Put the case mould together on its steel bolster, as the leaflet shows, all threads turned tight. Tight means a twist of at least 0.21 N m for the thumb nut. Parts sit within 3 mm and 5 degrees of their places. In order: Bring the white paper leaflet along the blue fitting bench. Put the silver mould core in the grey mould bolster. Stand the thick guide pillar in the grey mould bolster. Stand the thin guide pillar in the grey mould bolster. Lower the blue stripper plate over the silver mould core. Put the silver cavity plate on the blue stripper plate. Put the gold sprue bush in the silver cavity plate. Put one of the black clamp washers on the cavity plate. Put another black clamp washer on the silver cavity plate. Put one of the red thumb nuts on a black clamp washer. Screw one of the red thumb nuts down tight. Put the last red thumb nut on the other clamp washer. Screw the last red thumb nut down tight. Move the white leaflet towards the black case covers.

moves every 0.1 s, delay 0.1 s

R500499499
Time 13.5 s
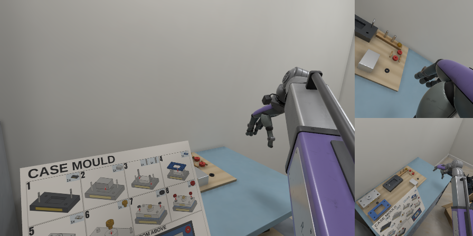C514 R575554416500600500473500596093t515490622i521603619m504605623r487605619l472601598e578512369

hold
Ri501500500r500493502l500498501
Ri502500500m501500500r500464501l501481507
Rm502500500r501442485l504457503
Rm502500500r503439464l509440482
Ri501500500r504461462l509451468
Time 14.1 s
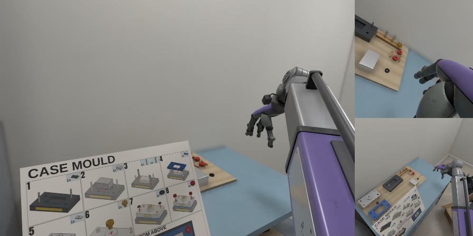C514 R575554416500600500473500596093t515490622i523603619m505605623r487571621l473582605e578512369

Rr503484472l507474470
Rr501497489l503492483
Rr500499494
R487498495499499499500t500504500i500497501m500496500
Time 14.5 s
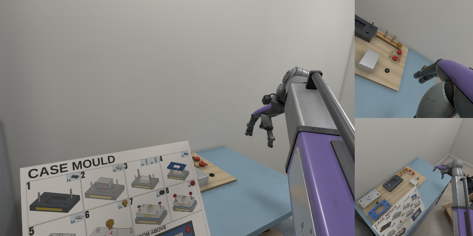C514 R575554416500600500473500596093t515490622i524603619m506605623r491532581l481533573e578512369

R466495489496498498500t500507500i500494502m500493500
R451493485494497498500t500510500i500491503m500490500
R447492484494497498500t500511500i500492502m500489500
R447492483494497497500t500511500i500491502m500489500
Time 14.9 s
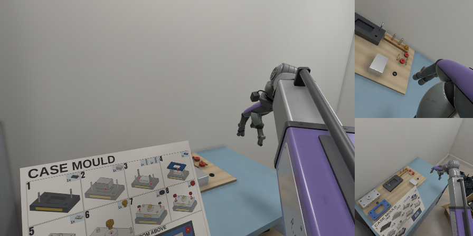C514 R563552413502600495470505595086t515497622i524598621m506598623r491532579l482532571e567510367

R447492483493496497500t500511500i500491501m500489500
R448493484493496498500t500510500i500490501m500489500
R448492484493497498500t500507500i500489500m500489500
R448492484493497498500t500506500i500495500m500495500
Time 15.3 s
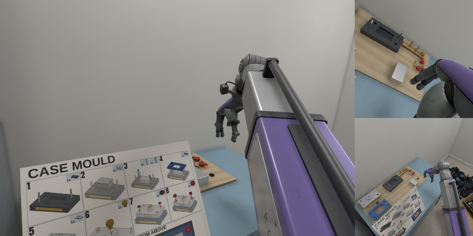C514 R541549406507599486466515593060t515510622i524586623m506585623r491532579l481532571e548506365

R448493484494497498500t500505500i500496500m500496500
R449493484494496498500t500498500i500499500r500499499l501500500
R448493483494496498500t500507499i499492500m500492499r500499497l501500498
R448492483493497498500t500497500i500499500m500499500r500500499l501500500
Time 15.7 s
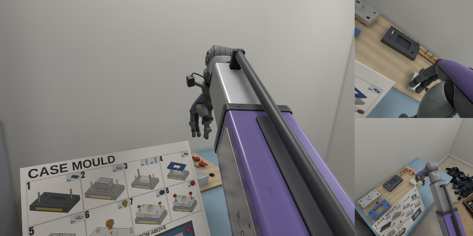C514 R519546399512597478463525589048t515516622i524579623m506578623r491532579l482532571e528502364

R449493484493497498500t500501500i500499500
R448493484493497498500t500504500i500498500m500500499
R448493484494497498500t500502500i501500500m500502500
R449492484494497498500i500501500
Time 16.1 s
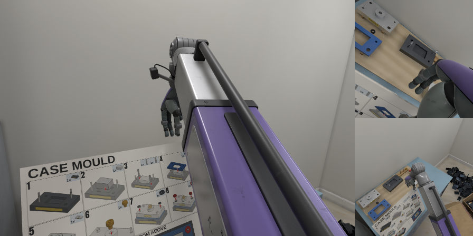C514 R497544392517594469460535585044t515517622i523576623m506576623r491532578l482532570e508498363

R448492484493496498500i500502500
R449493483493496498500
R449494483493497498500
R461502482495498499500
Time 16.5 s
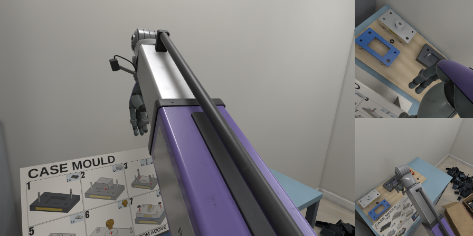C514 R475541385523590462457544579044t515518622i524577623m506577623r491532579l482532570e487495363

R478513483497498500500
R493515486498499500500
hold
R501501498
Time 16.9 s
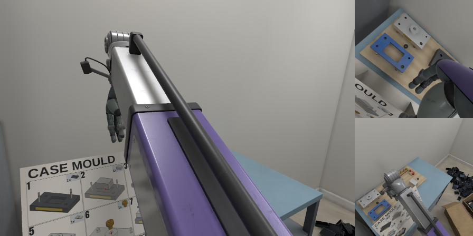C514 R464544378526587458456549575044t515518622i524577623m506577623r491532579l482532570e476498360

R501499500500500501500
hold
R502501499t500503500i500497500m500498500
R505508495t500506500i500494500m500495500
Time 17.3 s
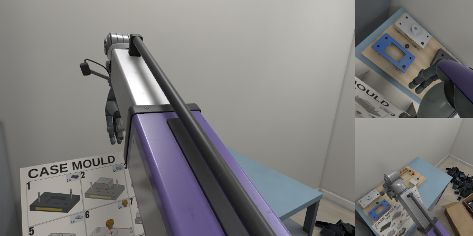C514 R463545378525587458456549575044t515518622i524577623m506577623r491532579l482532570e476498360

R508516491
R508519489500499500500t500505500i500494500m500495500
R508519489t500504500i500494500m500495500
R507519490t500504500i500494500m500495500
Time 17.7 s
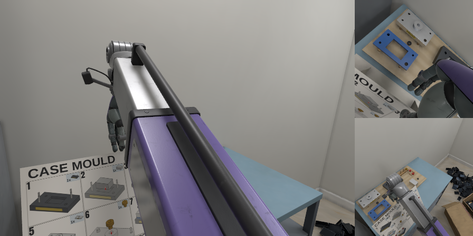C514 R465550375525587458456549575033t515524622i524571623m506572623r491532579l482532570e479503356

R507518490t500504500i500494500m500495500
R506514492t500505500i500494499m500495500
R505510494t500505500i500494499m500495500
R503506497t500505500m500495500
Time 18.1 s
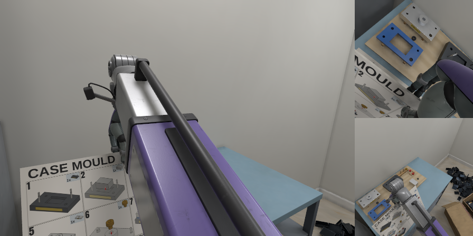C514 R468558371525587458455549575021t515528622i524563623m506566623r491532579l482532570e481510352

Rt500505500m500495500
Rt499505500m500495500
Rt499505500i500499500m500495500
Rt500500499m500495500
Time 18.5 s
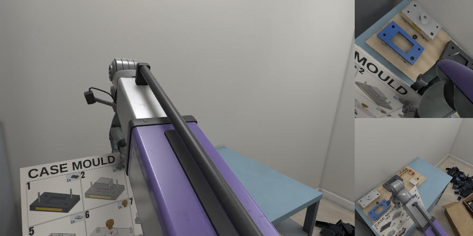C514 R468560370525587458455549575011t515534622i524559622m506560623r491532578l482532570e481512352

Rt500499499m500495500
Ri500496499m500495500
Ri500496499
Ri500496499
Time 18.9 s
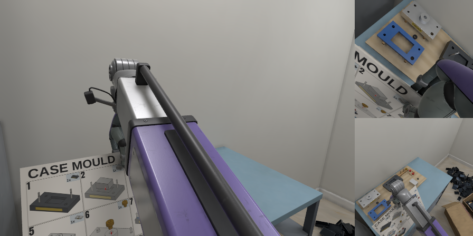C514 R468560370526587458455549575008t515533622i524558622m506553623r491532578l482532570e481512352

Ri500497499
Rt500504499i499500500m500498499
Rt501513496i499496499m500494497r500499497l501500498
Rt502522492i498492498m499490495r500499496l501499497
Rt503526488i498489496m499488493l502499496
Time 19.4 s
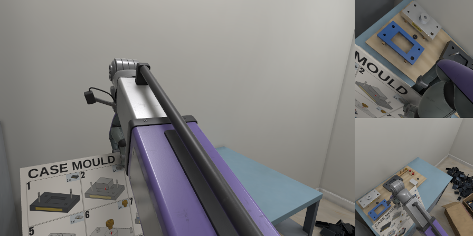C514 R468560370526587458455549575000t515536621i523552620m506550622r491532577l482532569e481512352

Rm499487493r500499496l502499496
Rt504525488i498492496m500486492r500499496l502500496
Rr500499496l501499496
Rr500499496l501499496
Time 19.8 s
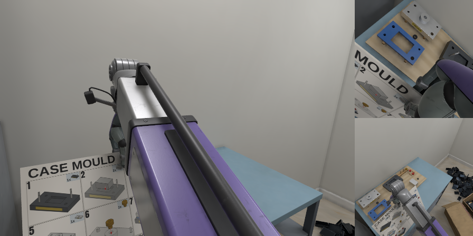C514 R468560370525587458455549575000t515538621i522550620m505550622r491530573l483531564e481512352

Rr500499496l501500496
R505496494503500502500m499486492r500499496
R510491485506500504500t503524488r500499496
R514487478509500505500m499485492r500500496l500501498
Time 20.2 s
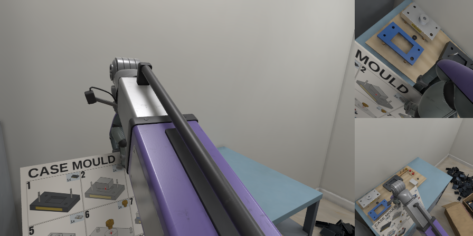C514 R469559369524589460454546576000t515538621i522551620m506550622r491529569l484530559e482512350

R515486476510501506500r500500496
R515485477510501506500
R514484478509500506500t503523489i499490496m498485491r500500496
R510475484506500504500
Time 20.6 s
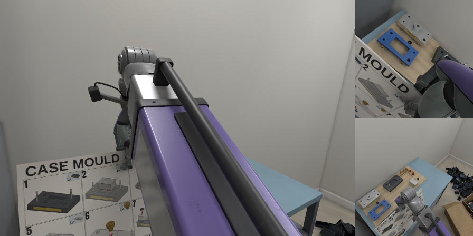C514 R475553360516595474452531582000t515538621i522551620m506550623r492529566l483531557e492509334

R506464492
R502455498500500500500
R501452500
R501451500
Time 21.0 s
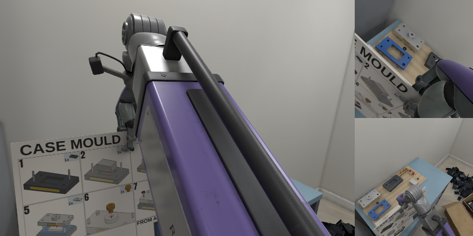C514 R476538357514597478451526583000t517538621i525551620m507549622r492529565l483531556e495499328

R501452500
R501463500
R501482499
hold
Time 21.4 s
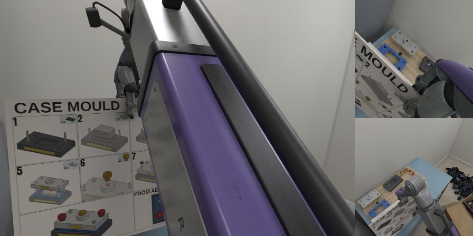C514 R476522357514596477451526583000t517537621i525551620m507549622r492529565l483531556e494483330

hold
hold
R501499500
hold
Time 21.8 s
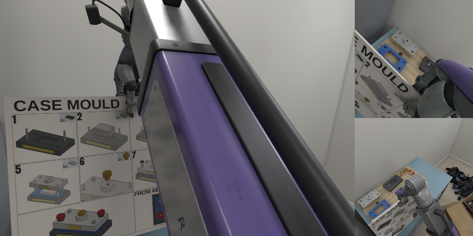C514 R476522357514596477451527583000t517538621i525551620m507549622r492529565l483531556e494482330

R502499500
hold
Rt501524488m498487492
hold
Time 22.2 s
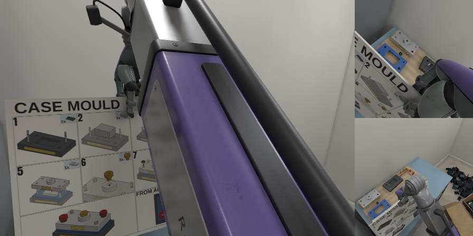C514 R477522357514596477451527583000t517538621i525551620m507549622r492529565l483531556e495482330

hold
B501499500
B505494500
B512485500
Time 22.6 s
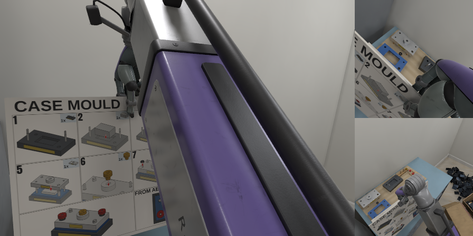C514 R477522357514596477451527583000t516538621i525551620m506549622r492529565l483531556e495482330

B520476500
B527468500
B533460500
B537455500
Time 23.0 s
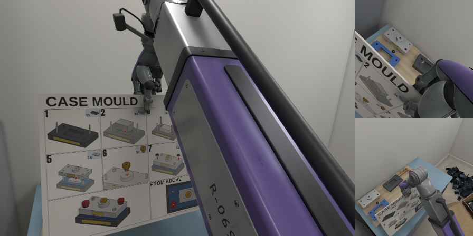C514 R485522369514596477451527583000t516538621i525551620m506549622r492529565l483531556e502482340

B539452500
B540452500
B539454500
B536456500
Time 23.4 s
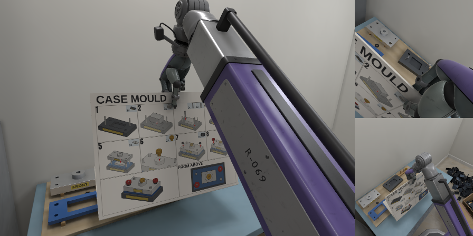C514 R501522392514596477451527583000t516538621i525551620m506549622r492529565l483531556e517482362

B531462500
B525470500
B518479500
B509489500
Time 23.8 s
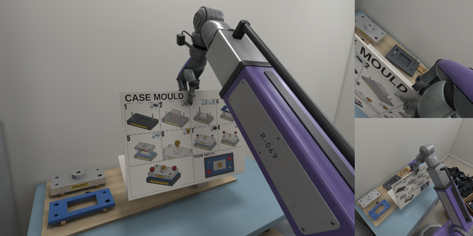C514 R512522409514596477451527583000t516538621i525551620m506549622r492529565l483531556e529482380

hold
Rt501524488i495489495
hold
hold
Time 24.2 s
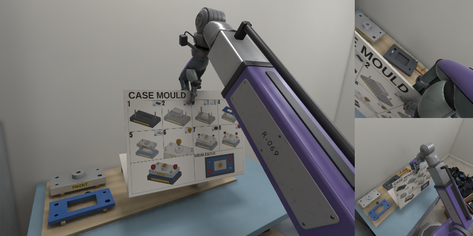C514 R513522410514596477451527583000t516538621i522551620m506549622r492529565l483531556e531482383

Ri500490496
hold
hold
Rt500524489i497488495
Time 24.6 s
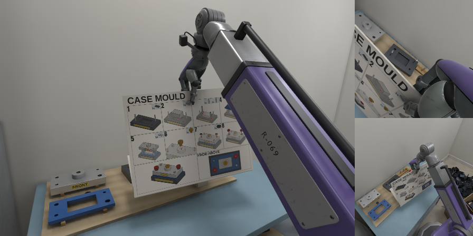C514 R513522410514596477451527583000t516538621i524552620m506549622r492529565l483531556e531482383

hold
hold
R516498509500508500500
R532498519500516500500
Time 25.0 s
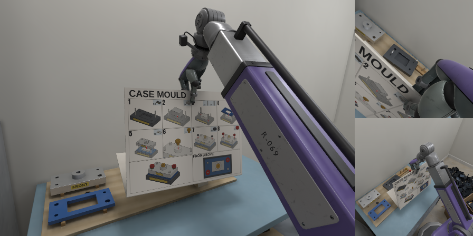C514 R513522410514596477452527583000t516537622i524550620m506549622r492529565l483531556e531482383

R539499524500520500500
R539499524500520500500
R538499524500520500500
R539498524501520500500
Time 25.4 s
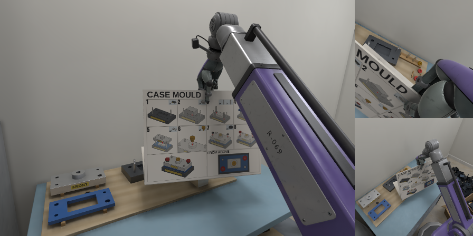C514 R528522420506596474476527593000t515537622i524550620m506549622r492529565l483531556e540482389

R539498523501520499500
R538498523500520499500
R538499524500520499500
R538499524501520499500
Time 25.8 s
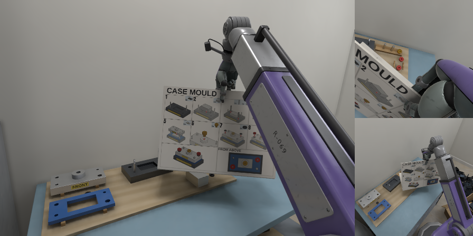C514 R544522430498596473504527596000t515537622i524550620m506550622r492529565l483531556e550481396

R538499523501520499500
R539498524501520500500
R539498525500520500500
R538499525500520499500
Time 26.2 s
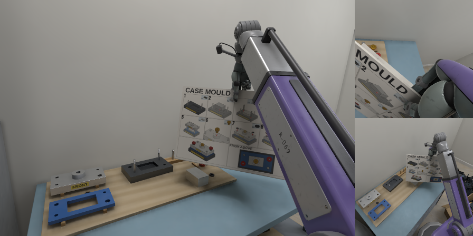C514 R559522440491596475531527591000t515537622i524550620m506550622r492529565l483531556e559481405

R538499525500520499500
R538498524501520499500t502525488
R538498525501520499500
R538498525501520499500
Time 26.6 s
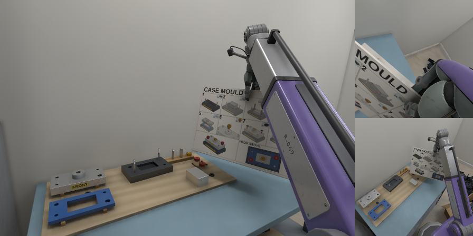C514 R575522451484596478556527578000t515537622i524550620m506550622r492529565l483531556e569480416

R538499525500520500500
R537500523500520500500
R533505521501519499500
R527514517501517499500
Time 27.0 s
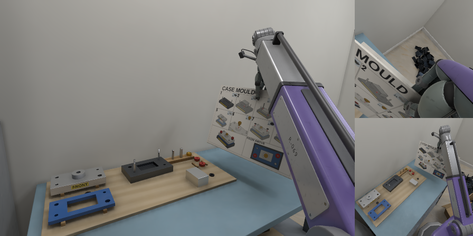C514 R590522461478596483576527559000t516537622i524550620m506550622r492529565l483531556e579479428

R519530512501511499500
R512542507
R505547502
R502545500500500500500
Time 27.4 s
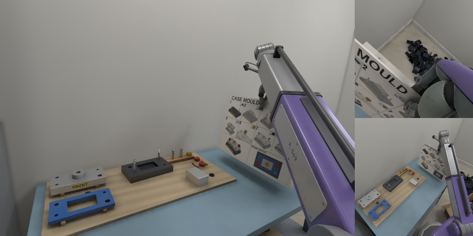C514 R597537466477596487583526549000t516537622i524550620m506549622r492529565l483531556e584490434

R503536500500500501500
R507527502499500502500
R512519506497500505500
R517516509496500507500
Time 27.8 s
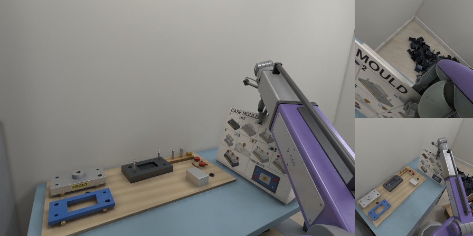C514 R599551467475596485583529548000t516537622i524550620m506550622r492529565l483531556e586504434

R520513511495500508500
R521514511495500509500
R521512511495500509500
R520511510496500508500
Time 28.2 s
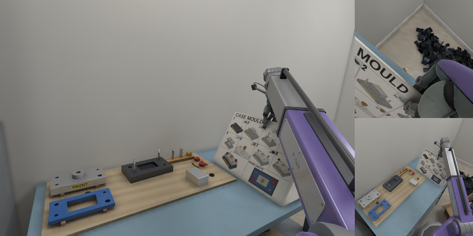C514 R607558472463590478578543546000t516537622i524550620m506549622r492529565l483531556e598508442

R513507507497500505500
R505501502499500502500
hold
hold
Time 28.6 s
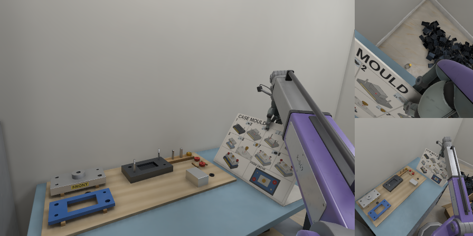C514 R611560474457587475575549544000t516537622i524550620m506549622r492529565l483531556e607510448

Rt501514495i498495498m499493497r500500499
Rt499500500i499500500m500501500r500500501l501500500
R500499500t500499500i500501500r499500500l500500499
R501498500r500500499l499500500
R502495500t500500499i500501500m500501499r500500499l500500501
R504492501i500501501m500501500l500500501
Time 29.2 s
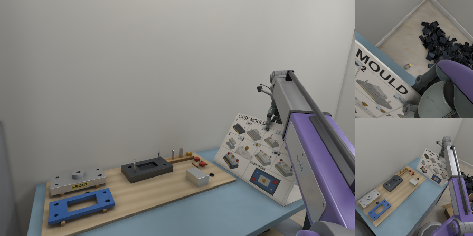C514 R611559474458587475575549544002t515534622i524551620m506551622r492529565l482531556e607510448

R505487502t500496499i500504501m500505500r500500501l501500501
R507483503t500493500i500510503m500511501r500500505l500500505
R510479505t500490500i500513502m500514500r500499506l500500509
R511476506t500490500i500514501m500514500r500502508l500500506
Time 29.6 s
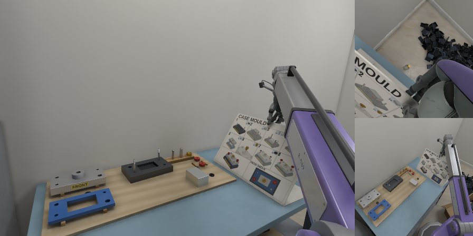C514 R614554476458587475575549544014t515530622i524558622m506558623r492529568l483531559e609506449

R512475506t500490500i500514501m500512500l500501508
R511476505t500490500i500513500m500512500r499502505
R507485503t500489500i500511499m500511500r499501504l500501506
Rt500489500i500510499m500511500l500501502
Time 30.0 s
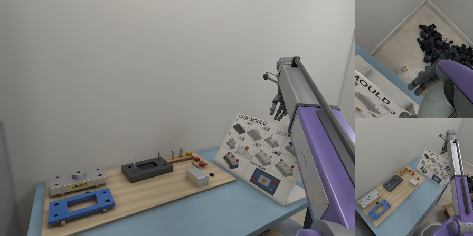C514 R618544478458587475575549544042t515517622i524575623m506574623r491531576l482531568e614497453

R500498499t500491500i500508499m500509500l500501502
Rt500496500i500505500
hold
Rt500502500l500500501
